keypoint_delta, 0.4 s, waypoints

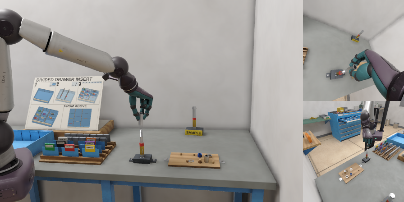R -58 281 1000, 0 100 0, 66 0 75, 8, tips 15 36 123, 24 59 124, 6 61 125, -10 43 56, -22 42 51. Base. Camera 473, -1 21 98, 100 4 0

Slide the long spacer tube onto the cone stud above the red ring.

R501521500505501506494501494t501519493i498491497m500489495r500500500l501499500 B500500500
